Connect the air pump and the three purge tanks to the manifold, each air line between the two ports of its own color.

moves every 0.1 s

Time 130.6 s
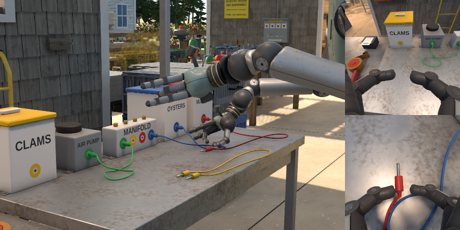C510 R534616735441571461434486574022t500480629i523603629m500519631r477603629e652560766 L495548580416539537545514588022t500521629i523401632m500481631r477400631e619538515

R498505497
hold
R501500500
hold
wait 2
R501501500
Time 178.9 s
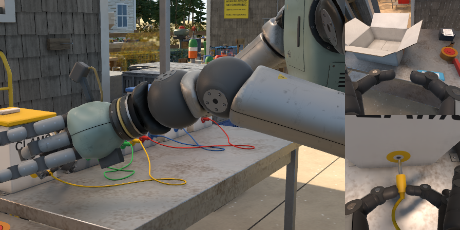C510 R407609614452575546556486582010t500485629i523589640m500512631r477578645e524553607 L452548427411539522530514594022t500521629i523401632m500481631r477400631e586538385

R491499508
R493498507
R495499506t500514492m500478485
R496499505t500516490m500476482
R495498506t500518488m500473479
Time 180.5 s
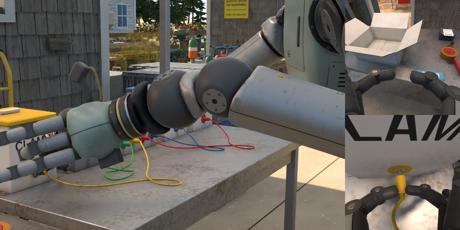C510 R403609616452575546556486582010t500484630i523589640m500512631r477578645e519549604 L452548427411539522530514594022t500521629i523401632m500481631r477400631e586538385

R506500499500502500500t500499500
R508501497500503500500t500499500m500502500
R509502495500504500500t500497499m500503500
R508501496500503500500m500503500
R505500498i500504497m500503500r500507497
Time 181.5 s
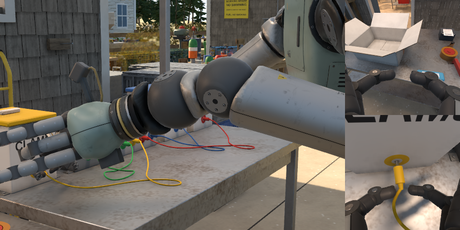C510 R406610615455575549560485578017t500481629i523598633m500516630r477597634e521551603 L452548427411539522530514595022t500521629i523401632m500481631r477400631e586538385

R502499500t500505500m500495500
R503499499t500505500
R502499500t500505500m500495500
R501499502t500505499m500495500
R501499502t500505499m500495500
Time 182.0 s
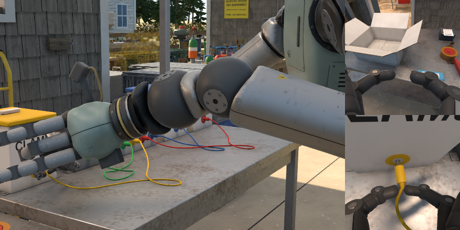C510 R406610614455575549560485578007t500485630i523602629m500509631r477603629e521551603 L452548427411539522530514595022t500521629i523401632m500481631r477400631e586538385

R499499503t500502499m500499500
R495499506t500504497i500499500m500494497r500499501
R492500509i500498501r500498502
R490499511i500498502r500497502
R488499513i500497503
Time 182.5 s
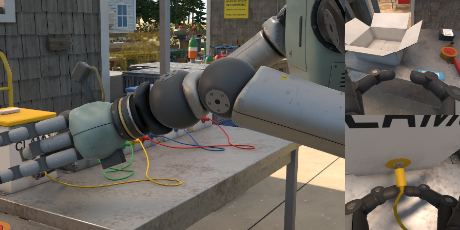C510 R404610616455575549560485579007t500485629i523601630m500509629r477600631e518549601 L453548426411539522530514595022t500521629i523401632m500481631r477400631e586538385

R486498513t500505498m500493499r500498501
R488499511t500506497m500493498r500497503
hold
R493496507t500507496m500492499r500496503
R497497505t500508496m500491499r500499501
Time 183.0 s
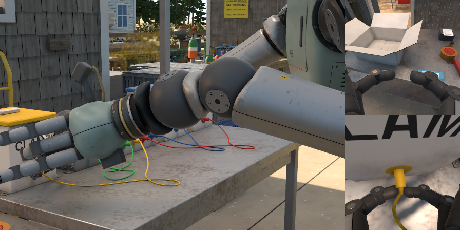C510 R402611617455575549560485579007t500484630i523598633m500509627r477596635e516546599 L453548427411539522530514594022t500521629i523401632m500481631r477400631e586538385

R500497503
R504497500t500509495i500499501m500490498r500498501
R505497499m500489497r500499500
R505498499
Rt500511493m500488494r500497502
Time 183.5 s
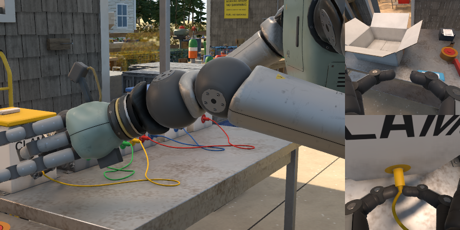C510 R403610617455575549560485578006t500484631i523597634m500507629r477595635e518549601 L452548427411539522530514595022t500521629i523401632m500481631r477400631e586538385

Rt500512492i500499501m500487493
Rt500513491m500487492r500496503
Rt500513492m500488493
R502499500t500507494i500502498m500496496r500503498
R501499500t500500497i500504496m500506500r500508494
Rt500496498m500512501r500510492
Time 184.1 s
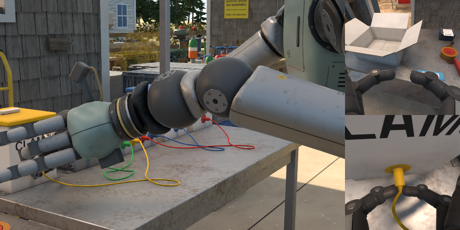C510 R403610617455575549560485578006t500484631i523596635m500507629r477594636e518548601 L452548427411539522530514595022t500521629i523401632m500481631r477400631e586538385

R503497499t500496498i500503497m500513502r500508493
R504494499t500495499m500509502r500505496
R506491498i500504497m500503501
R509485496t500498499
R514480493t500501500
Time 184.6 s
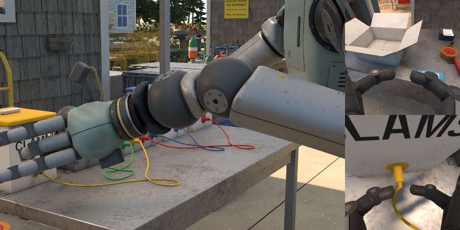C510 R405606615455575549560485578023t500479628i523597634m500519631r477603629e520550604 L452548427411539522530514595022t500521629i523401632m500481631r477400631e586538385

R520477489i500504496
R527476484t500501501i500504496
R534475479
R538476477i500503498
R538478477
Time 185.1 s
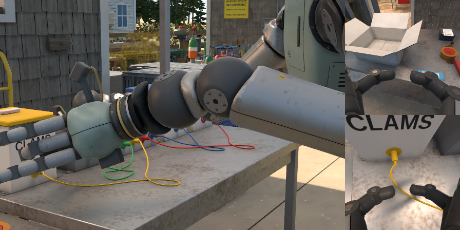C510 R420593606454574549560486579021t500480629i523599633m500519631r477603629e531557612 L452548427411539522530514594022t500521629i523401632m500481631r477400631e586538385

R533481480i500504496
R524487486
R514492492i500502498
hold
R502499500
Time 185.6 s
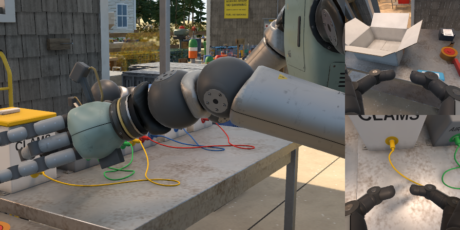C510 R431587599454574549560485578021t500479629i523603629m500519631r477603629e535559616 L452548427411539522530514594022t500521629i523401632m500481631r477400631e586538385

hold
hold
hold
hold
hold
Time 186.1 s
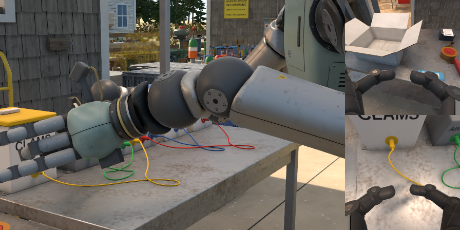C510 R431587599455575549560485578021t500479629i523603629m500519631r477603629e535559616 L452548427411539522530514594022t500521629i523401632m500481631r477400631e586538385

hold
hold
hold
hold
hold
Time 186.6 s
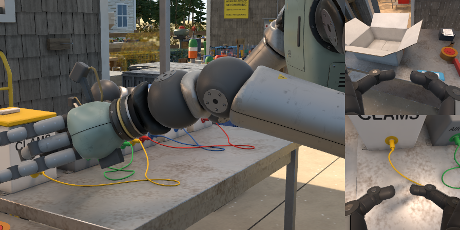C510 R431587599455575549560485578021t500479629i523603629m500519631r477603629e535559616 L452548427411539522530514595022t500521629i523401632m500481631r477400631e586538385

done
